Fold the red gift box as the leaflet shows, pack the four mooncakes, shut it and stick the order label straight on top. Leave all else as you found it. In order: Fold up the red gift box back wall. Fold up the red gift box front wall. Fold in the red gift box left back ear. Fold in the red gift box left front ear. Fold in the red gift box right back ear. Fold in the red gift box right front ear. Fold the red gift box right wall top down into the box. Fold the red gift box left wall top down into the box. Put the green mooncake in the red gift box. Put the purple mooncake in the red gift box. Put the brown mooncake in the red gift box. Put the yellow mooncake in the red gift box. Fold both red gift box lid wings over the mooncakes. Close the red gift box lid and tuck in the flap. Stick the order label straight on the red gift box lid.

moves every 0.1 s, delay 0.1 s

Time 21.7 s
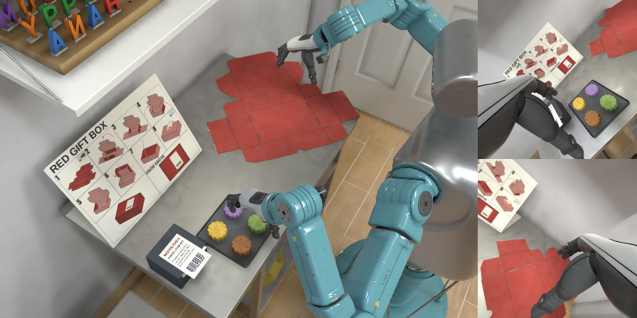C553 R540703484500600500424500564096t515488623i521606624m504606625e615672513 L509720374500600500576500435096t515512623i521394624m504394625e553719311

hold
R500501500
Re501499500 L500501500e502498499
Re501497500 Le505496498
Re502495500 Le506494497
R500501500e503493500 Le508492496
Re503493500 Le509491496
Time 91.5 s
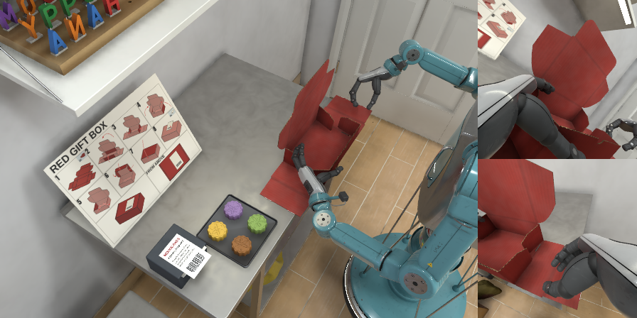C553 R608762510482574435417524551031t515523625i521569625m504569625e702739505 L563762452549507587585518450096t515520619i522385619m510381619e610747352

R558501508486499489500t500502500i500500501m500499500
R544520505491499492500i500501500m500501500
R528537501i500503500
R514529500m500501500
R505512500
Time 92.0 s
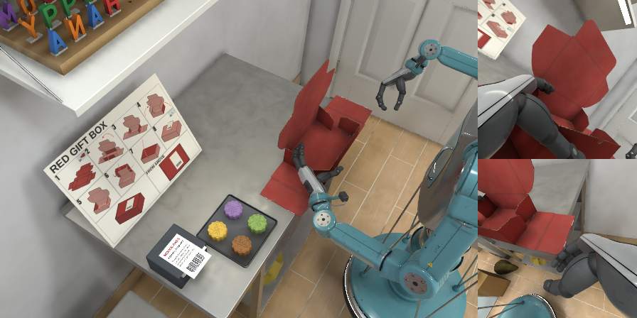C553 R631770512491564424421542544027t515526624i521568625m504568625e719733504 L563762452549507587585518450096t515520619i522385619m510381619e610747352

hold
hold
R498505500495509500500e500506489
R496509500490517500500e501510480
R496511499488520499500
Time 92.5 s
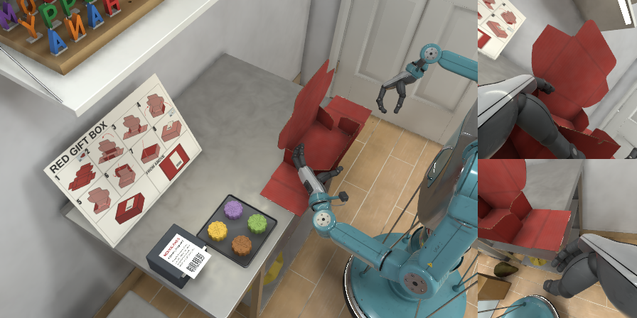C553 R631772512482558421427545550028t515526624i521568625m504568625e719735500 L563762452549507587585518450096t515520619i522385619m510381619e610747352

R496511499488521499500
R496512499488521499500
R495511499489521500500
R491507498489521501500
R488503497489522502500
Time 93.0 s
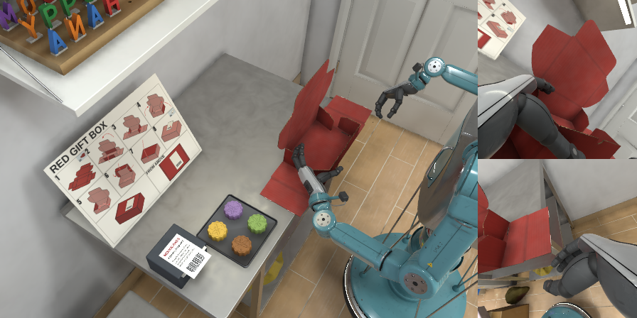C553 R627777511454543422447557563028t515526624i521568625m504568625e720739490 L563762452549507587585518450096t515520619i522385619m510381619e610747352

R486501496489522503500
R486501496489523504500
R486501496489523503500
R487499496490521503500e497503474
R491489497494513502500e502499488
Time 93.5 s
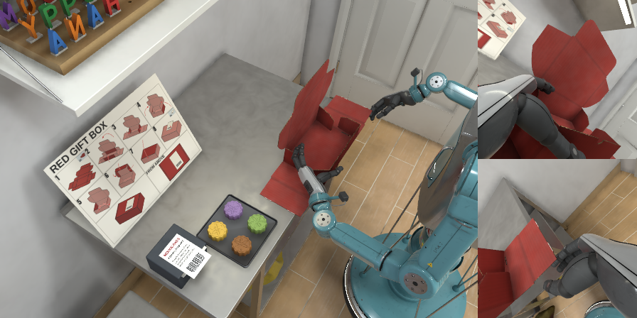C553 R619777510423525441471569566028t515526624i521568625m504568625e717743473 L563762452549507587585518450096t515520619i522385619m510381619e610747352

R496480500499503501500
R497483503505489501500
R496490505511478501500 Lt500500499
R495495505513472501500 Lt500502499m495503501
R495495505513472502500 Lt500500499
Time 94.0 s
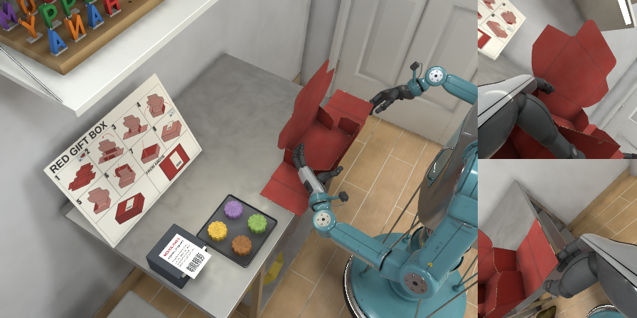C553 R617770510431527433460563566028t515526624i521568625m504568625e718742479 L563762452549507587585518450096t516520619i522385619m510381619e610747352

R495494504513472502500 Lt500502500
R495495503514473503500 Lt500501500
R496498502519480511500
R498500500522488521500 Lt500498500
R500502498524491526500i500500501e505508476
